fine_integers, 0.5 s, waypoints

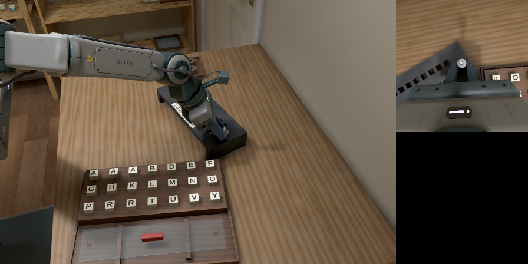R 700 -257 66, 49 -11 -87, -23 -97 0, 22. Camera 447 -897 697, 21 70 -68, 95 -31 -2
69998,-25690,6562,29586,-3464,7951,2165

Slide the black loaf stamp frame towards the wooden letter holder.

69753,-26030,6251,29585,-3457,7963,3758
